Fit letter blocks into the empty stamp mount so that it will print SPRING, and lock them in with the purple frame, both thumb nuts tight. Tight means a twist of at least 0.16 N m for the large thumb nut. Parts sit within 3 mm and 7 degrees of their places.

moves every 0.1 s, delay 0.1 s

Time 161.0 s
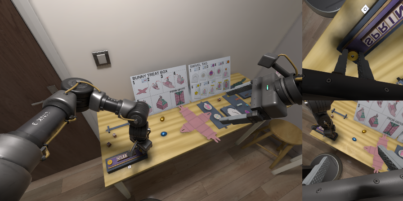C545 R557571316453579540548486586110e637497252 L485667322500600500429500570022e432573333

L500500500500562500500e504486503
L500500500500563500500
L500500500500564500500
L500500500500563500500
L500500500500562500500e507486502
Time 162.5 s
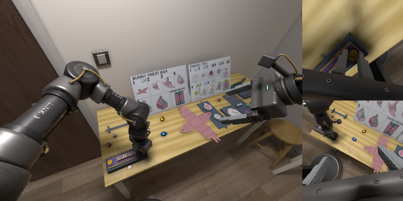C545 R557571316453579540548486586110e638497252 L485667322500600500574500433022e439559334

L501500500500563500500e500501500
L501500500500563500500
L501500500500563500500e499501500
L501500500500563500500
L501500500500562500500e496505500
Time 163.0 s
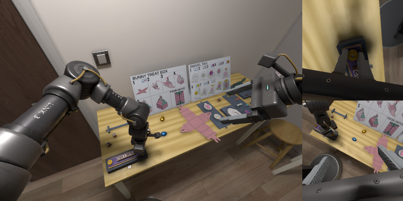C545 R557571316453579540548486586110e638497252 L485667322500600500480500402022e440559334

L501500500500563500500
L501500500500563499500
L501500500500563500500
L501500500500559500510
L501500500500540500509
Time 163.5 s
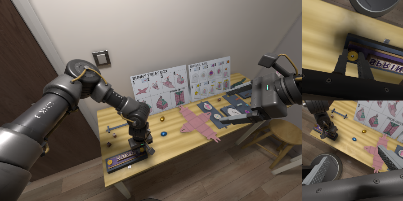C545 R557570316453579540548486586110e638497252 L485667322500600500406500466022e441557334

L500500500500519500500
hold
L499500500500496500500
L499500500500476500500
L499500500500454500500
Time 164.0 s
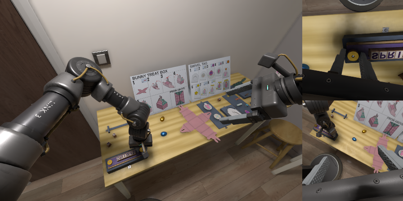C545 R557571316453579540548486586110e637497252 L485667322500600500401500488031e442556334

L500500500500441500500
L500500500500438500500
L500500500500437500500e491510500
L499500500500437500500
L500500500500437500500
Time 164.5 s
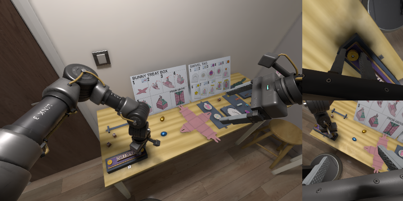C545 R557570316453579540548486586110e638497252 L485667322500600500454500411031e438561334

L500500500500437500500
L500500500501437500500
L500500500500437500500
L500500499500437500500
L500500500500436500500e495510498
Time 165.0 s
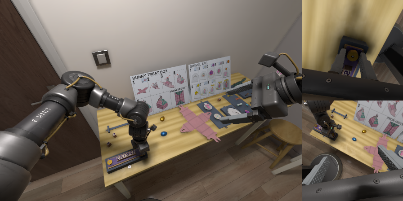C545 R557570316453579540548486586110e637497251 L485667322500600500562500422031e433568333

L500500500500437500500
L500500500500437500500
L500500499500437500500e499504499
L500500500500437500500e501499500
L500500500500437500500
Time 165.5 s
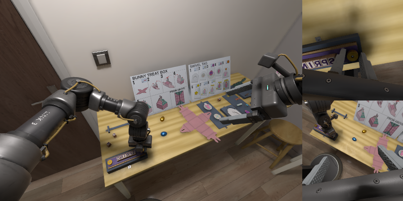C545 R557571316453579540548486586110e638497252 L485667322500600500600500504031e431572333

L500500500500437500500e501500500
L500500500500437500500e501497501
L500499500500437500500
L499500499499437500500e500500500
L499500499499437500500e500499500
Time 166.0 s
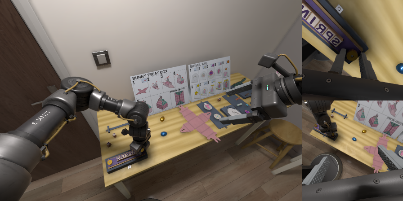C545 R557571316453579540548486586110e637497252 L485667322500600500547500588031e432572333

L500500500500437500500
L500500500500437500500e501499500
L500500500500437500500
L500499501500437500500e499501500
L500500499500436500500
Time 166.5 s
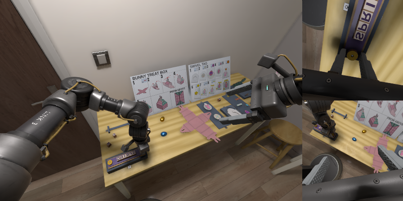C545 R557571316453579540548486586110e637497252 L485667322500600500448500585031e432572333

L500500500500440500500e498505499
L499500500500460500500
L500500500500482500500
L500500500
L500500500500500500480
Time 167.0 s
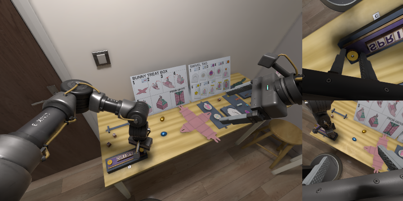C545 R557571316453579540548486586110e637497252 L485667322500600500406500534031e431574332

hold
hold
hold
hold
hold
L500500500500523500500
